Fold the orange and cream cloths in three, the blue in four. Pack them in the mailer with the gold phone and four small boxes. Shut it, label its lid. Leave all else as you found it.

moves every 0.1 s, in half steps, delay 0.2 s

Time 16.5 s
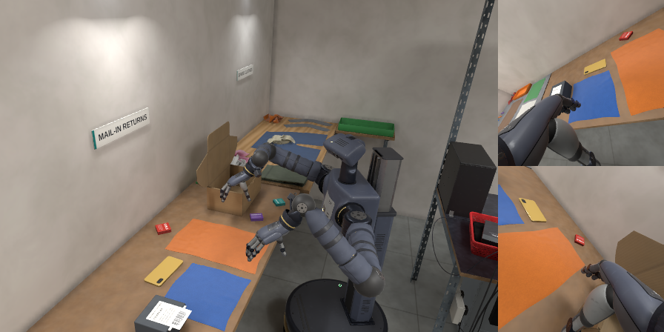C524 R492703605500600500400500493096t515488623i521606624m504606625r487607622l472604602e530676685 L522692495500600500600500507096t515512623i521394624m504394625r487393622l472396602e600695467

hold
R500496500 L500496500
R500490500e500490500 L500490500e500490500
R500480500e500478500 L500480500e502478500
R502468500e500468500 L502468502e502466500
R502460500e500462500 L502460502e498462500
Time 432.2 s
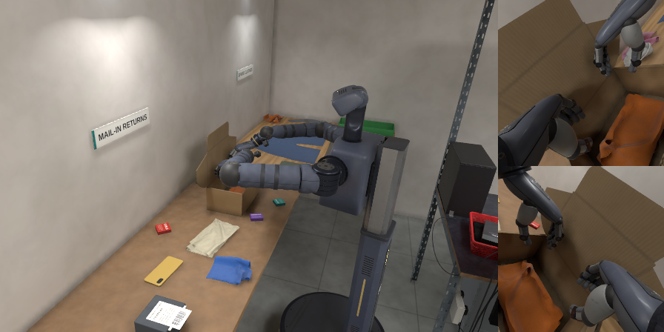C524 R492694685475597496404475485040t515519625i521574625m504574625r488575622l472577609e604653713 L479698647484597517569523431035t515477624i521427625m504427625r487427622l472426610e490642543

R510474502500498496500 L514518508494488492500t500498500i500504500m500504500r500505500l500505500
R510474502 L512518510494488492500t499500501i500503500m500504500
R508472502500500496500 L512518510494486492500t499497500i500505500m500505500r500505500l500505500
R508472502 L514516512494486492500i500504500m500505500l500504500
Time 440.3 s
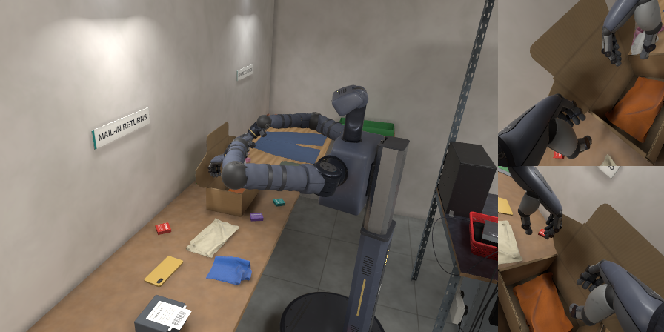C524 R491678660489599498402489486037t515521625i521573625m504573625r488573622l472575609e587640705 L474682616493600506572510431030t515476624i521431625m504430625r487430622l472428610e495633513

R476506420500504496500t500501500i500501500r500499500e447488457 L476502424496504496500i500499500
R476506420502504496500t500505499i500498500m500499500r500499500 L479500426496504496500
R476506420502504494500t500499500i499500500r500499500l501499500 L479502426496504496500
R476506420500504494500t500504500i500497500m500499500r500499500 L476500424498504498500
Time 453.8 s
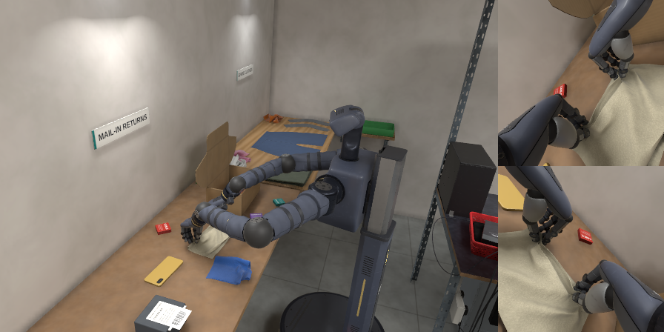C524 R467730597500600500400500507000t518541624i523553626m508549626r488547622l472549609e551677650 L451729563499600501562501422000t516462625i523447627m504449626r488453622l472451610e513663482

Rt500518491i497490495m497498497r499507501l498506501
Rt498495499i499508500m497512500r499520502l498517502
Rt497478500i499519499m498521500r498529502l500524501
Rt498474501i499519500m499524500r500519499
Rt499479501i499516499m499516500r501509498l502513498
Rt500492500m499508500r502504498
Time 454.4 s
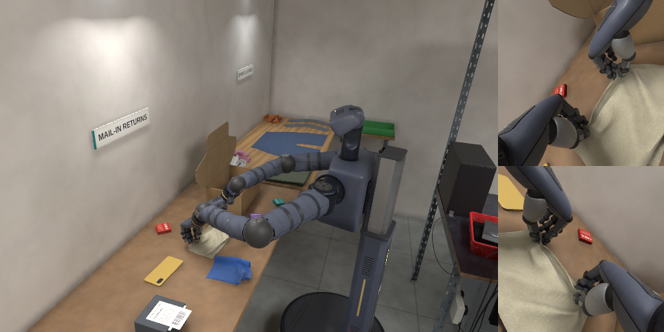C524 R467730597500600500400500507017t515531624i522564626m505563626r486569624l471568611e551677650 L451729563499600501562501422000t516462625i523447627m504449626r488453622l472451610e513663482

Rt500499500l501504499
Rm500501500
Rr500501500
hold
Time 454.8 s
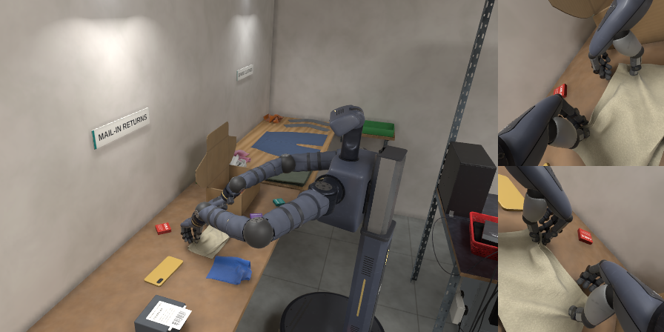C524 R467730597500600500400500507042t515518624i521575625m504575626r488576622l473577609e551677650 L451729563499600501562501422000t516462625i523447627m504449626r488453622l472451610e513663482

hold
R502506502500506498500
R504510504500512496500
R504508502
hold
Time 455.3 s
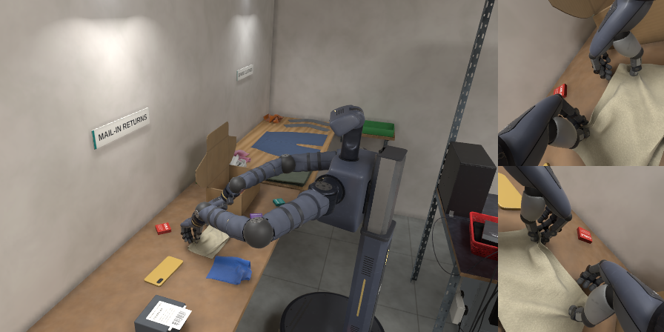C524 R467731597501600500401501511042t515518624i521575625m504575625r488576622l473577609e551678649 L451729563499600501562501422000t516462625i523447627m504449626r488453622l472451610e513663482

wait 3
R500500500
R500504500
R500506500
R500504500
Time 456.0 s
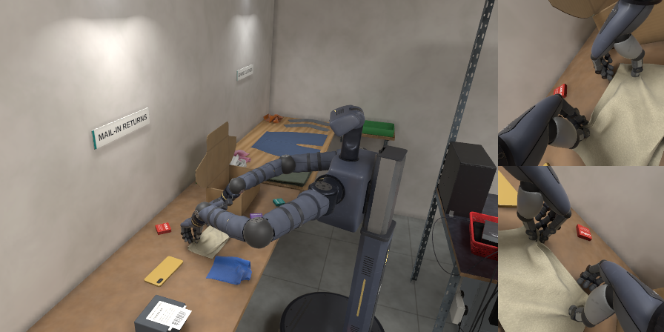C524 R468732597501600500401501512042t515518624i521575625m504575625r488576622l473577609e551678649 L451729563499600501562501422000t516462625i523447627m504449626r488453622l472451610e513663482

R500504500
hold
R502504500
R500504502
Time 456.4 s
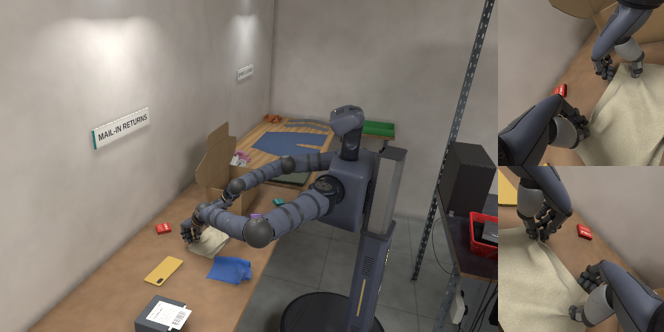C524 R468733597502600500401501512042t515518624i521575625m504575625r488576622l473577609e551679649 L451729563499600501562501422000t516462625i523447627m504449626r488453622l472451610e513663482

R500504502
hold
hold
R500506500
hold
hold
R500508502
Rt501500500
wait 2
R502508502t500505500i500496500m500495500r500495500l500496500
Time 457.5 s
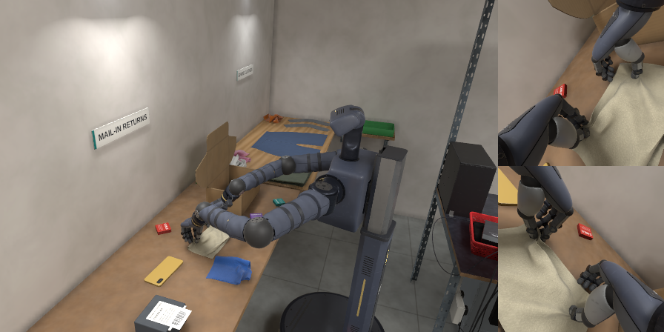C524 R468733597502600500401502512042t515518624i521575625m504575625r488576622l473577609e551679649 L451729563499600501562501422000t516462625i523447627m504449626r488453622l472451610e513663482

R504508502
R506508500m500495500r500495500l500496500
R506508502t500504500i500496500m500495500r500495500l500496500
R506508502500500500500t501504500i500496500m500495500r500495500l500495500
R506508502m500495500r500495500
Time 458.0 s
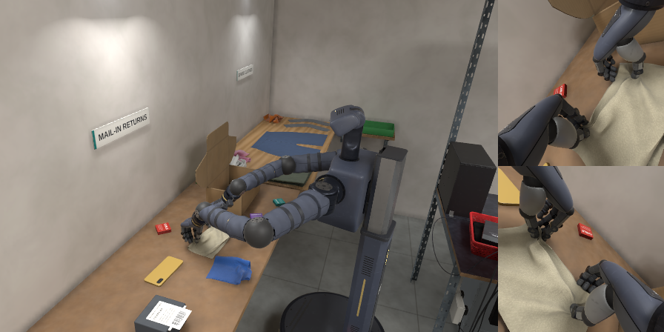C524 R469733597502600500401502512033t514522624i521571625m504570625r488570622l473573609e552679650 L451729563499600501562501422000t516462625i523447627m504449626r488453622l472451610e513663482

R506508502t500503500i500496500m500495499r500495500l500495500
R506510500t500503501i500496501m500495500r500495500l500495500
R506510500t500503501i500496500m500495500r500495500l500495500
R506510502t501503500i500495500m500495500r500495500l500495500
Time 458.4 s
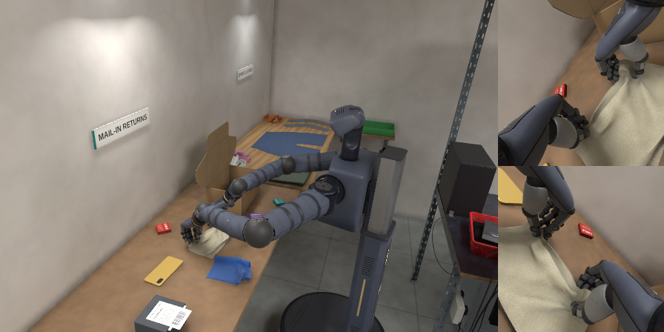C524 R470733597502600500401502512024t515526624i521567625m504564625r488565622l472568609e552679650 L451729563499600501562501422000t516462625i523447627m504449626r488453622l472451610e513663482

R506510502t501504500i500493500m500495500r500495500l500494500
R506512502t501504500m500495500r500495500l500494500
R506512502i500494500m500495500r500495500l500494500
R508512502t500504500i500492499m500494499r500495500l500494500
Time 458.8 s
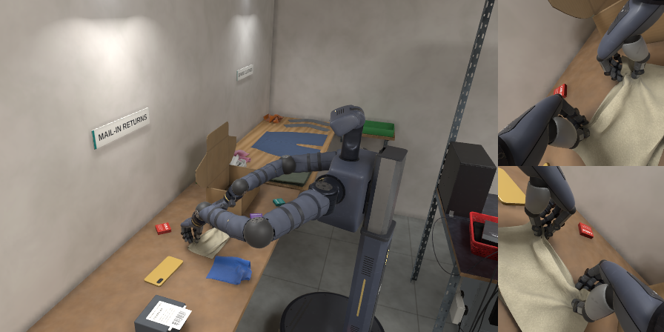C524 R471733597501600500401501512015t515530624i521562626m504559626r488558622l472561609e552679651 L451729563499600501562501422000t516462625i523447627m504449626r488453622l472451610e513663482

R508512500t500504500i500492499m500494499r500495500l500494500
R508512500t500504500i500492499m500494500r500495500l500494500
Rt500504500i500495499m500495500r500495500l501494500
R504512502t500504500i500498499m500494499r500495500
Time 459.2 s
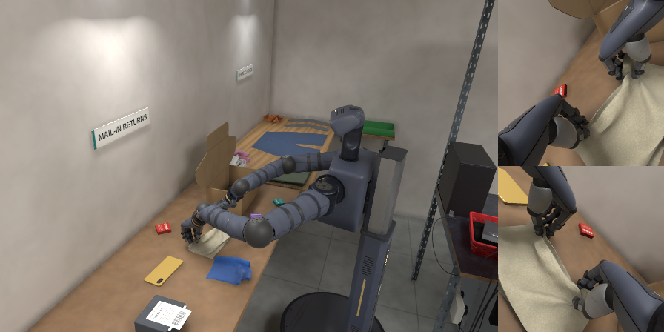C524 R472733596501600500401501512005t515535624i521557626m504553626r488552622l472553610e552679652 L451729563499600501562501422000t516462625i523447627m504449626r488453622l472451610e513663482

R504512502t501505499i499493498m500497498
Rt502517494i499487495m501493496
Rt503527488i498480493m501490495
Rt504531485i498479491m501489494
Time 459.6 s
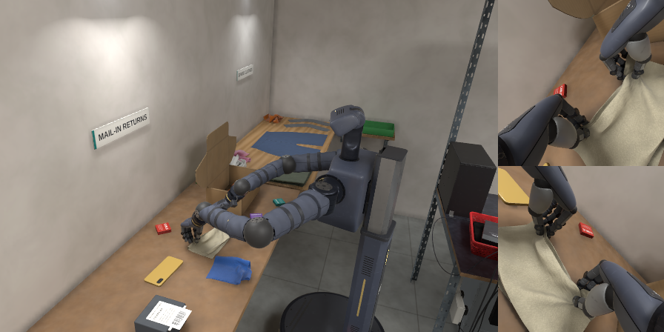C524 R472733596501600500401501512003t515536624i521556626m503552626r488548622l473549610e552679652 L451729563499600501562501422000t516462625i523447627m504449626r488453622l472451610e513663482

Rt504530486
Rt504531486
R502510504i498479491
R502508504m503489495 L500498498
R502502502 L500494498
R502498502500502500500t504532485m502488494 L500490498500500502500
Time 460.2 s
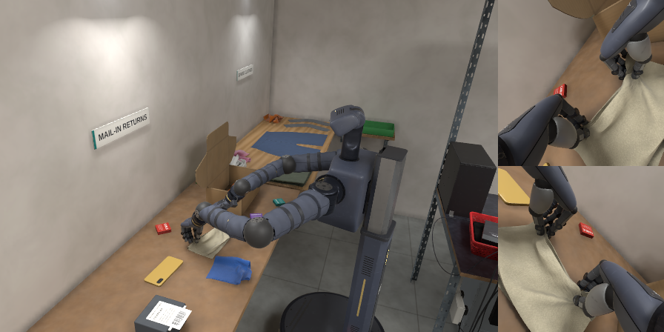C524 R473733596501600500401501512001t515537624i522554626m502551626r488548622l473548610e552679653 L451729563499600501562501422000t516462625i523447627m504449626r488453622l472451610e513663482

R502494500 L500488498
R502490502 L502488498
R502486502m503488494 L502490500
R502484502500500502500i496479491 L504488498
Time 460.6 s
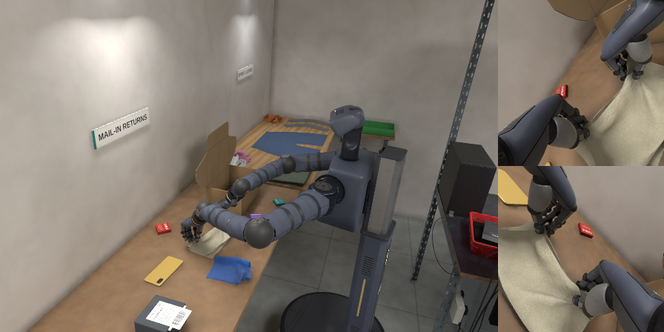C524 R473732596501600500401501513000t515537624i523553626m501550626r488547622l473548610e552679653 L451727563498600501562502422000t516462625i523447627m504449626r488453622l472451610e514663481

R506482500 L508482496502500500500
R508480498500498502500 L512480494
R510480498500498502500 L512478494502500502500
R510480498502498502500 L512478494
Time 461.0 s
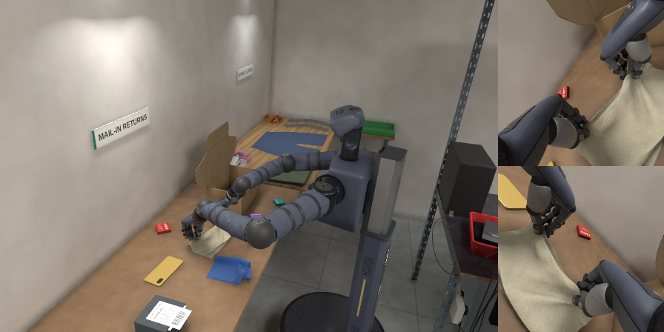C524 R474728596500600500401500513000t515537624i521553627m504550626r488547622l473548610e552677654 L452724563498600502562503422000t516462625i523447627m504449626r488453622l472451610e516663480

R510480498502498502500 L512478494
R508480498500496502500 L512478496
R508480500500496502500 L512478496500500502500
R510480500500498502500 L512478494502500502500
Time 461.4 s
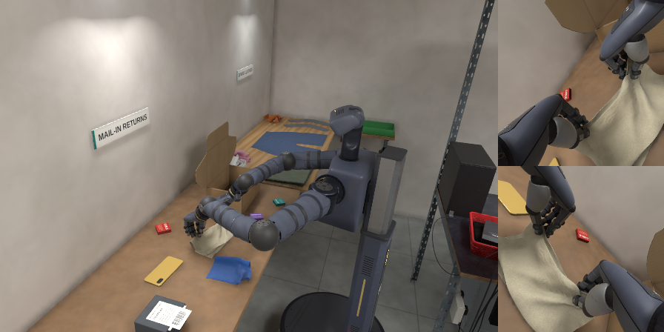C524 R475724595499600500401499511000t515537624i520553627m504550626r488547622l473548610e552676655 L455720562498600503562504422000t516462625i523447627m504449626r488453622l472451610e518663478

R510480498500498502500 L512478494
R508480498500498502500 L512478494
R508482498500498502500 L512480494
R508486500 L510484496
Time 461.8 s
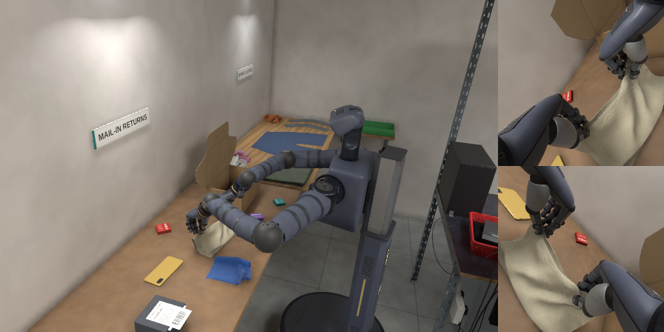C524 R477720595497600500400497509000t515537624i520553627m504550626r488547622l473548610e553674657 L457715561497600504562505422000t516461625i523447627m504449626r488453622l472451610e521663476

R504492502
L500498500502500500500
hold
L500500498500500500500
